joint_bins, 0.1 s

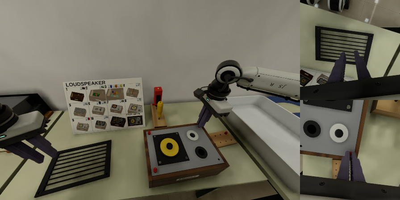R joints 98 68 -95 116 -86 91 -40, 399 -312 919, 0 0 -100, 100 -4 0, 4. L joints 113 70 -105 124 -80 92 -108, 359 299 950, 0 0 -100, -33 95 0, 24. Torso joints 329. Base. Camera 153 -16 1309, 76 -15 -63, -19 -98 0

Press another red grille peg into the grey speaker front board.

127 128 128 128 128 128 128 0 128 128 128 128 128 128 128 48 128 128 128 128
